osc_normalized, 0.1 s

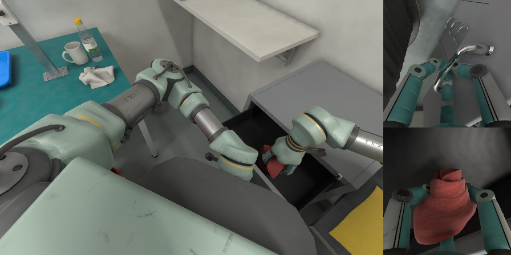R 419 -149 773, -1 0 -100, -97 25 0, 20, tips 0 -23 147, 14 9 147, -13 7 146. L 330 -38 756, 22 -15 -96, 89 44 14, 0, tips 0 6 146, 5 -3 145, -5 -2 145. Base. Camera 92 28 1342, 51 23 -83, 41 -91 0

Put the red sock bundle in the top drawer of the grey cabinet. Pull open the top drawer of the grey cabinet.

[-0.020, -0.017, -0.047, 0.003, -0.002, 0.001, 0.76, 0.000, 0.000, 0.000, 0.000, 0.000, 0.000, 0.000, 0.000, 0.000, 0.000, 0.000, 0.000, 0.000, 0.000, 0.000, 0.45, 0.000, 0.000, 0.000, 0.000, 0.000, 0.000, 0.000, 0.000, 0.000, 0.000, 0.000, 0.000]
